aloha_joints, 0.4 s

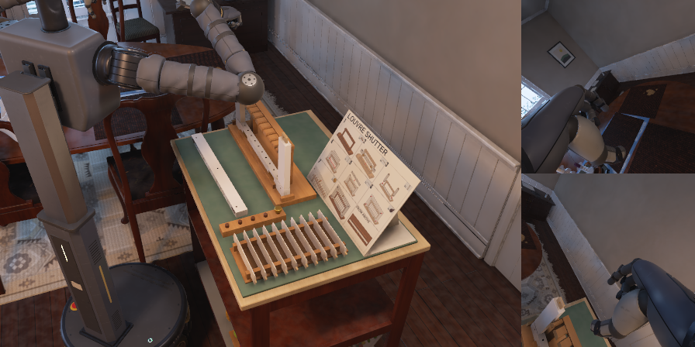R joints 60 67 -36 131 50 -85 53, 518 -288 493, 34 -2 -94, 94 -5 35, 43, tips 15 7 124, 15 87 125, 7 44 74, -10 40 66, -21 39 60. L joints 91 74 -72 131 53 -75 62, 519 284 492, 35 2 -94, -94 -5 -35, 43, tips 15 -7 124, 15 -86 125, 6 -43 74, -10 -40 66, -22 -39 59. Torso joints 901. Base. Camera -906 -1113 1191, 70 35 -63, 44 -90 -1
[1.595, 1.284, -1.260, 2.285, 0.924, -1.318, 1.089, 0.45, 0.015, -0.007, 0.124, 0.015, -0.086, 0.125, 0.006, -0.043, 0.074, -0.010, -0.040, 0.066, -0.022, -0.039, 0.059, 1.048, 1.167, -0.621, 2.282, 0.870, -1.486, 0.923, 0.45, 0.015, 0.007, 0.124, 0.015, 0.087, 0.125, 0.007, 0.044, 0.074, -0.010, 0.040, 0.066, -0.021, 0.039, 0.060, 0.901, 0.000, 0.000, 0.000]

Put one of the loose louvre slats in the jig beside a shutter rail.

[1.596, 1.280, -1.260, 2.283, 0.923, -1.320, 1.090, 0.45, 0.015, -0.007, 0.124, 0.015, -0.086, 0.125, 0.006, -0.043, 0.074, -0.010, -0.040, 0.066, -0.022, -0.039, 0.059, 1.047, 1.167, -0.621, 2.283, 0.870, -1.485, 0.923, 0.45, 0.015, 0.007, 0.124, 0.014, 0.087, 0.125, 0.007, 0.044, 0.074, -0.010, 0.040, 0.066, -0.021, 0.039, 0.060, 0.901, 0.001, 0.000, -0.242]
